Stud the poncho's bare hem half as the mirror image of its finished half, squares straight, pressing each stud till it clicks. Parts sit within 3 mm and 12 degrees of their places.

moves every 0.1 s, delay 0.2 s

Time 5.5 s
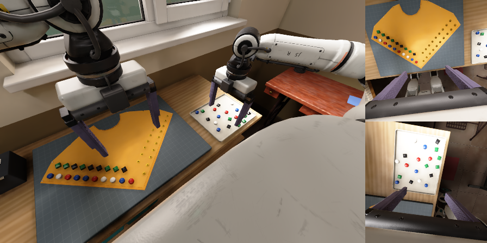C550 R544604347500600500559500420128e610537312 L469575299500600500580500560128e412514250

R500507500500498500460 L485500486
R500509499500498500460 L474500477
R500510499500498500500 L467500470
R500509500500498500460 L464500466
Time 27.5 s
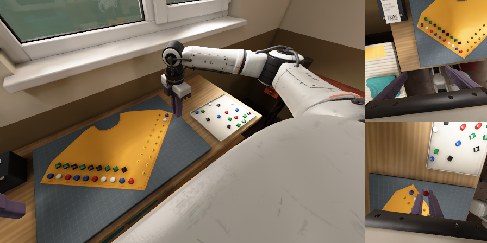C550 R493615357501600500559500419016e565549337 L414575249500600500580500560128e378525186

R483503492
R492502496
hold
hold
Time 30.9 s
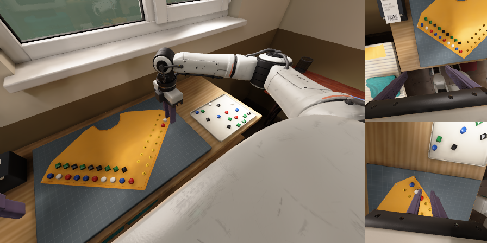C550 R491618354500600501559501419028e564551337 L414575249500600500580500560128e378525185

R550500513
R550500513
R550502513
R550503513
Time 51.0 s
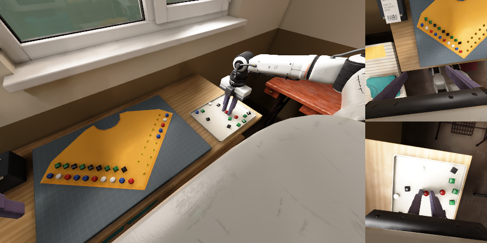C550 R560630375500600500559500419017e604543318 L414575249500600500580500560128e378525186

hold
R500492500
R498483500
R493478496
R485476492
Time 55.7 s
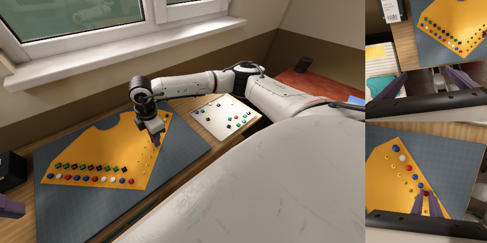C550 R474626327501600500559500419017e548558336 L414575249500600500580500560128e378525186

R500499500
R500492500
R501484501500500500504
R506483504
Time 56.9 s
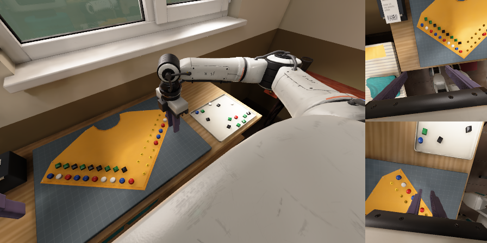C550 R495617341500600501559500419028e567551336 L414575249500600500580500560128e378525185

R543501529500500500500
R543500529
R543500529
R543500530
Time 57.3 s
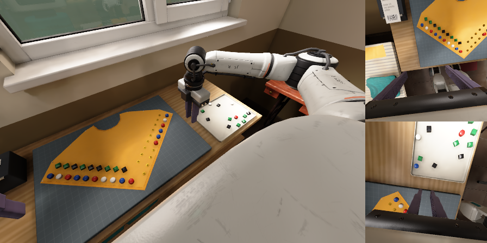C550 R514617354500600500559500419028e584548331 L414575249500600500580500560128e378525185

R543500530
R543500529
R543501529
R543501529
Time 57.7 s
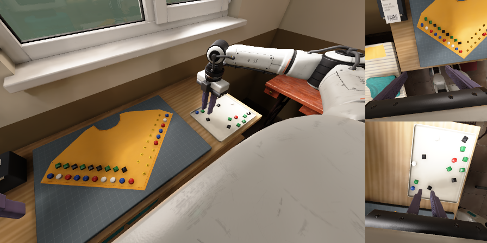C550 R533617367500600500559500419028e595545326 L414575249500600500580500560128e378525185

R543501529
R543503530
R542505529
R539507526
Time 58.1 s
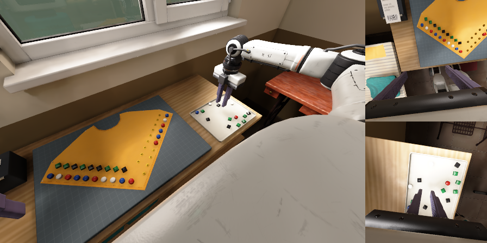C550 R552617379500600500559500419028e600543322 L414575249500600500580500560128e378525185

R533509522
R524510517
R515508511
R507504505
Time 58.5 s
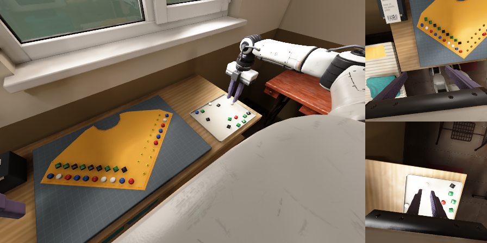C550 R569621390500600500559500419028e600544322 L414575249500600500580500560128e378525185

hold
hold
hold
R500510500
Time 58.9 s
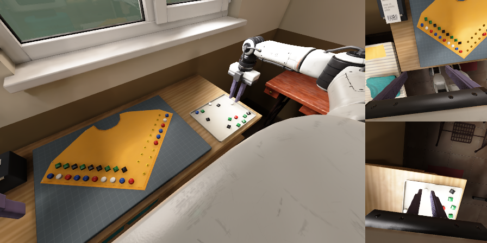C550 R571622392500600500559500419028e599545323 L414575249500600500580500560128e378525186

R499519499e497501503
R498519499
R498512500500500500500
R500507500
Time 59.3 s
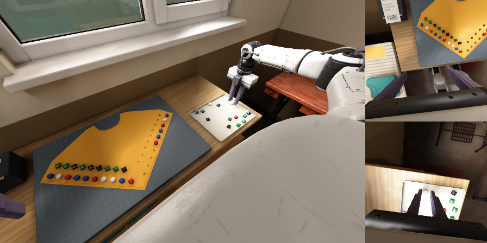C550 R571627392500600500559500419028e598545323 L414575249500600500580500560128e378525185

R500504500
hold
hold
R500500500500500500472
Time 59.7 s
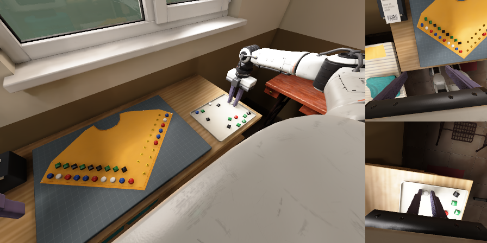C550 R571630392500600500559500419028e597546324 L414575249500600500580500560128e378525186

hold
hold
hold
hold
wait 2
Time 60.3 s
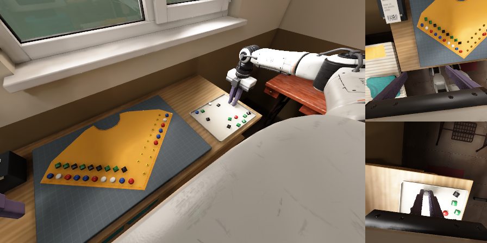C550 R571630392500600500559500419017e597546324 L414575249500600500580500560128e378525186

hold
R500491500
R499483500
R494478496
R487477490
R477477483
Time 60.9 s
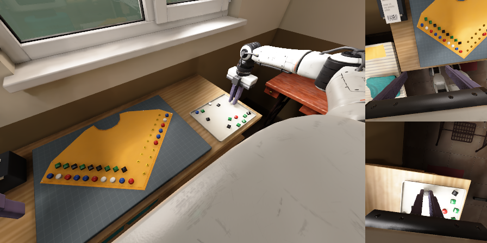C550 R571626392500600500559500419017e598545323 L414575249500600500580500560128e378525186

R468480476
R462487471
R458494468
R456498467
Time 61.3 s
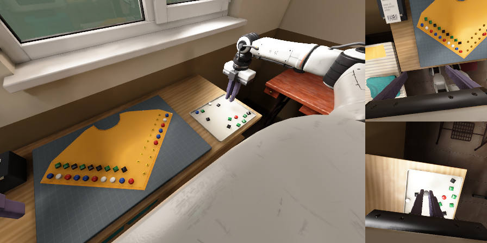C550 R561617385501600501559500419017e601542321 L414575249500600500580500560128e378525186

R456500467
R457500467
R457500467
R457500468
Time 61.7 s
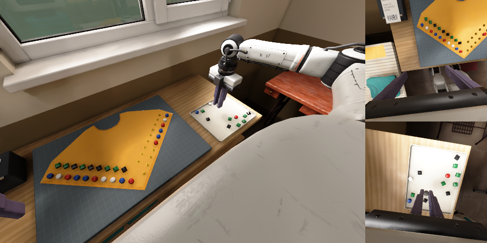C550 R542615371501600501559500419017e599543323 L414575249500600500580500560128e378525186

R457501468e478505513
R456501468e477505513
R456500467e474507513
R457500467e470508513
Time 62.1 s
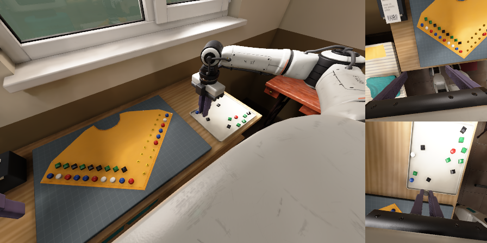C550 R521615355501600500559500419017e589546329 L414575249500600500580500560128e378525186

R457500468e465506513
R456500468e462507512
R457500467
R457500467
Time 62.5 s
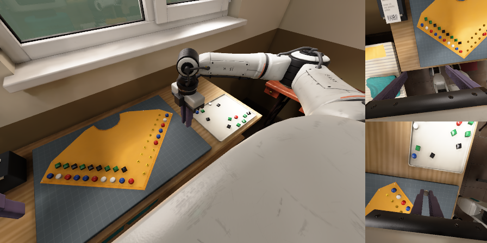C550 R504615343501600500559500419017e578548334 L414575249500600500580500560128e378525186

R457500469
R462502472
R467503475
R476503481
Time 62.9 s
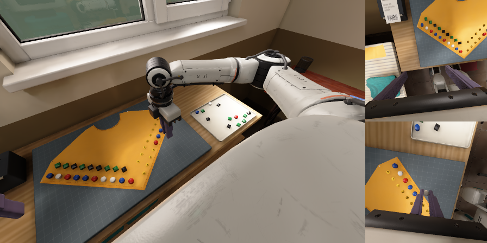C550 R485615329501600500559500419017e558552337 L414574249500600500580500560128e378525186

R485502488
R493502495
R498501499
hold
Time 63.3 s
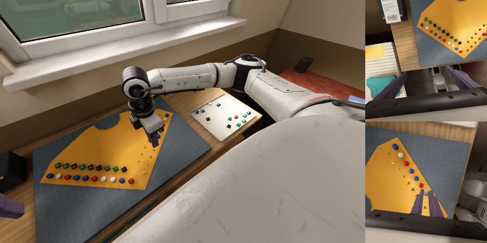C550 R474616320501600500559500419017e546554337 L414574249500600500580500560128e378525186

hold
R497511498
R495522496
R496521497
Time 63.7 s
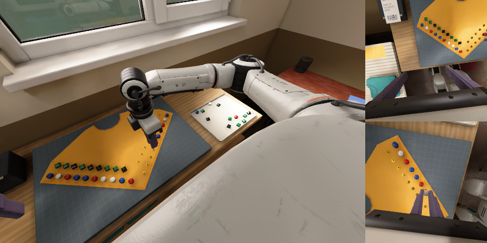C550 R473617320500600500559500419017e545554337 L414574249500600500580500560128e378525186

R499514500
R500511500
R501511500
R500511499
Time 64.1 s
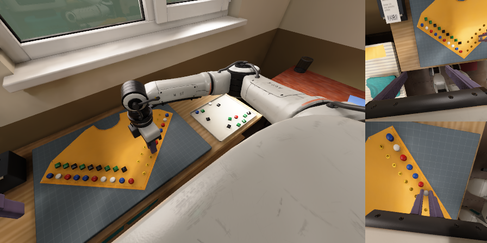C550 R471625319501600500559500419017e544557336 L414574249500600500580500560128e378525186

R501516499
R501517499
hold
hold
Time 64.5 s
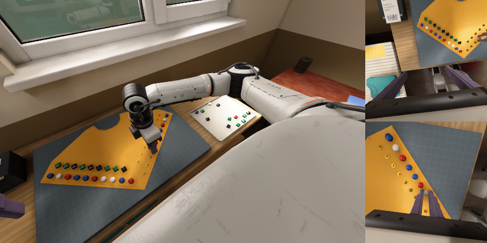C550 R471626320500600501559501419017e544558336 L414575249500600500580500560128e378525186

R500511499
R500506500
R500503500
R499501500500500500510
R499500500500500500508
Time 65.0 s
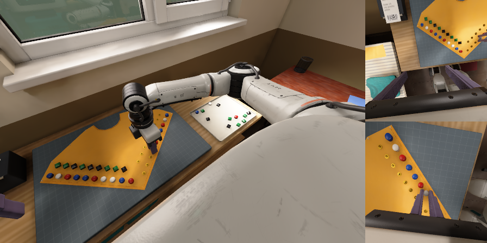C550 R472626319501600500559500419017e544558336 L414574249500600500580500560128e378525186

hold
hold
R500498500
R500491500
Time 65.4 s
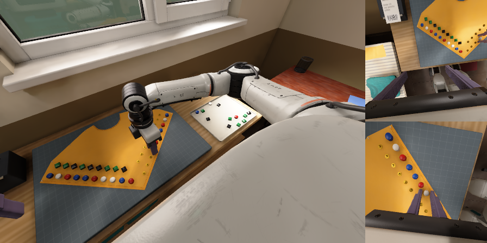C550 R471626319501600500559500419025e544558335 L414574249500600500580500560128e378525186

R501484501500501501500
R505484505500505500500
R510488510500509500500
R516490517500514500500
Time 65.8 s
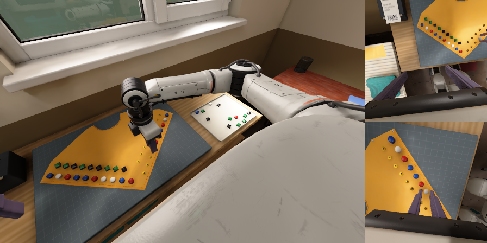C550 R472621320500600500558500419025e545557336 L414574249500600500580500560128e378525186

R523491524500517500500
R527494528500518500500
R529497531500518500500
R530499532500518500500
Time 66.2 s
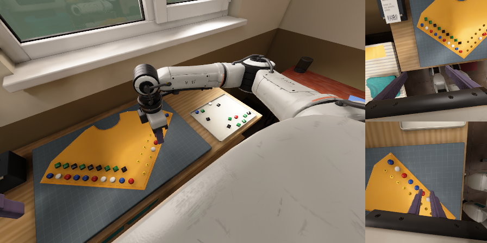C550 R480617328500600500539500408025e553554337 L414574249500600500580500560128e378525186

R531500532500519499500
R531500532500519499500
R531500532500518500500
R531500532500518500500
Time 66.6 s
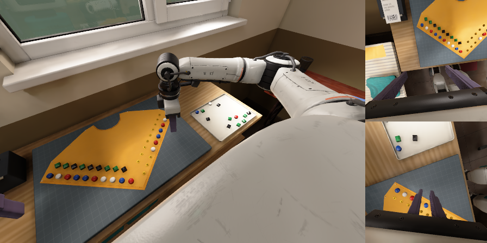C550 R493616342500600500511500401025e567552336 L414574249500600500580500560128e378525186

R530500532500518500500
R530500532500518500500
R530501532500518499500
R530501532501519499500
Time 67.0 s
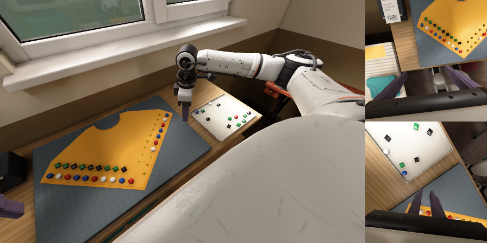C550 R509616357500600499480499402025e580550333 L414574249500600500580500560128e378525186

R530501532501518500500
R531501532500518500500
R531501532500518500500
R530503532501518500500e506494498
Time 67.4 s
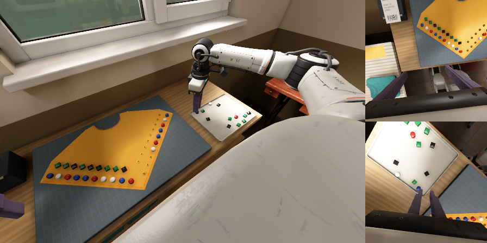C550 R521617370500600500457500410025e584549331 L414574249500600500580500560128e378525186

R530505531501518499500
R527507529501519499500
R523509524500518500500
R517509518500514500500
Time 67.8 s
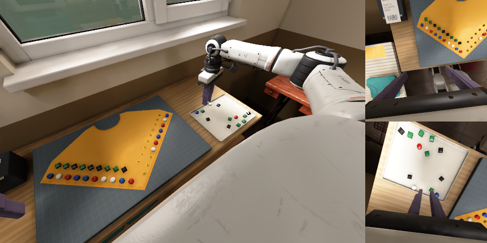C550 R534619383500600499433500425025e587547330 L414575249500600500580500560128e378525186

R511507512501511500500
R505504506
hold
hold
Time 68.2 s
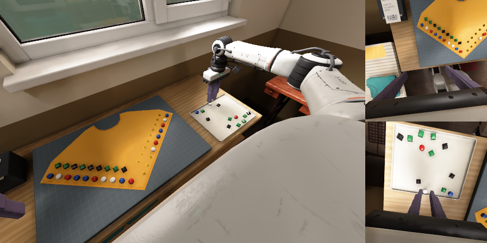C550 R541622390500600499420499440025e585548330 L414575249500600500580500560128e378525185

hold
R500500499500500500503
R500502499
R500510499
R500518499
R500518500
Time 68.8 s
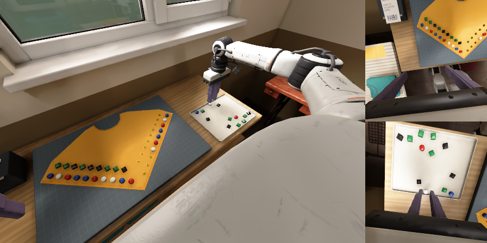C550 R541622390500600500420500441025e586548330 L414575249500600500580500560128e378525186

R500512500
R500507500
R500504500
hold
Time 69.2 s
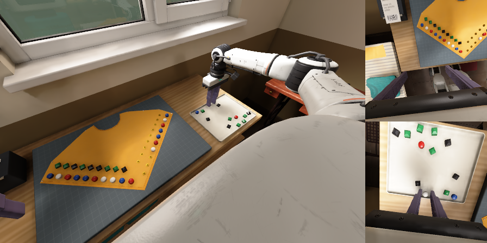C550 R541630390500600500420500440028e585551330 L414575249500600500580500560128e378525186

hold
R500500500500500500472
hold
hold
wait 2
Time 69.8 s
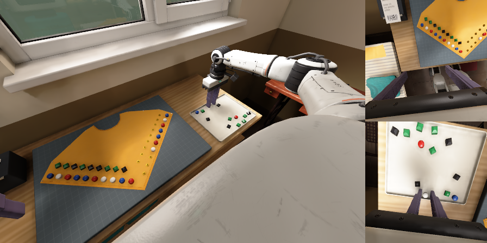C550 R541630390500600500420500440028e585551330 L414575249500600500580500560128e378525186

hold
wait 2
R500491500
R500483500
R496478495
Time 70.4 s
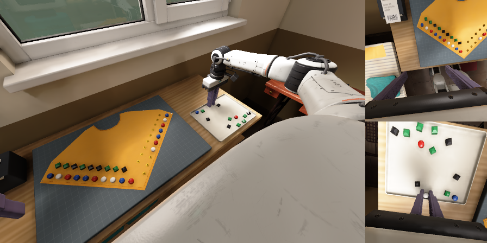C550 R541630390500600500420500440016e585551330 L414575249500600500580500560128e378525186

R490477487
R482477478
R475480470
R469488464
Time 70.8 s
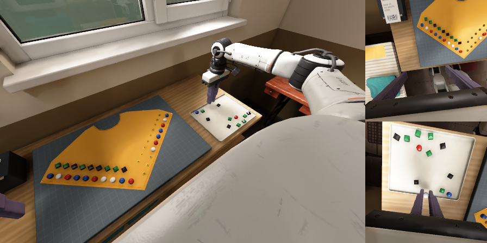C550 R539622387500600500420500440016e587548330 L414575249500600500580500560128e378525185

R467494461
R466498460
R466499460
R466500460
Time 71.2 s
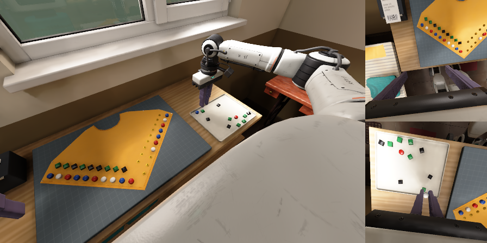C550 R526616373500600501420500440016e588547329 L414575249500600500580500560128e378525186

R466500459
R466500459e481504507
R466500460e477504508
R466500460e472505508
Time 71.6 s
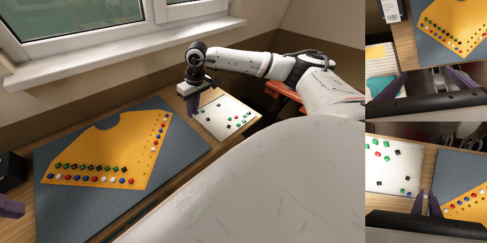C550 R511615355500600500420500440016e582550332 L414575249500600500580500560128e378525186

R466500460
R466500460
R466501459
R466501460
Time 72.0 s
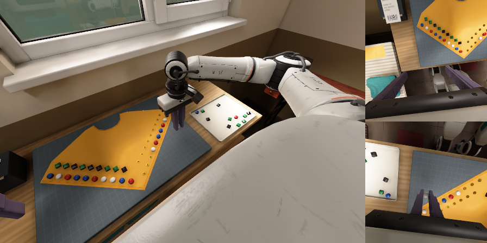C550 R496615337500600500420500440016e570552335 L414575249500600500580500560128e378525186

R467501461
R470501464
R474502469
R481503478
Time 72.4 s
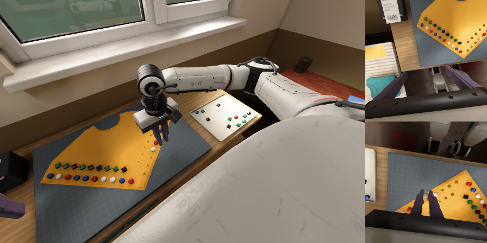C550 R479616318500600500420500440016e549557336 L414575249500600500580500560128e378525186

R488503486
R494502493
hold
hold
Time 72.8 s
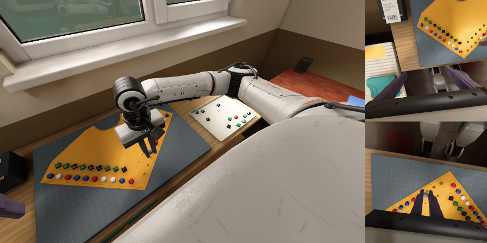C550 R472617310500600500420500440016e542558335 L414575249500600500580500560128e378525186

hold
R499511502
R497522503
R498521502
